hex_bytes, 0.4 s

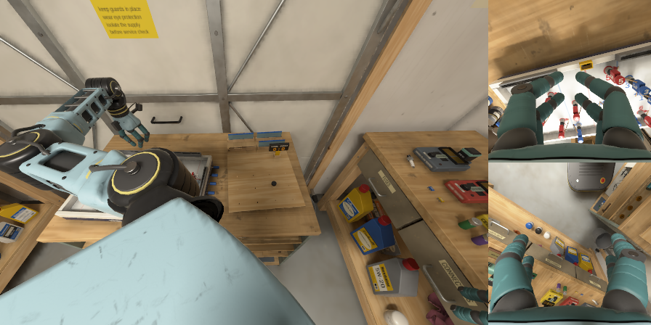R 367 315 -58, 0 100 0, -60 0 80, 112, tips 19 -66 131, 19 66 131, -19 66 131, -19 -66 131. L -438 464 505, 1 100 0, 96 -1 -29, 16, tips 19 16 131, 19 -16 131, -19 -16 131, -19 16 131. Base. Head 53 50. Camera 604, 0 77 64, 100 0 0

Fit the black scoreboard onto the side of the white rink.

80D7FE7FC8008008000008008008008008008008008008008008008007F57FB7FE800800800DC88008008008008008008008008008008008008EC74C6D8800800
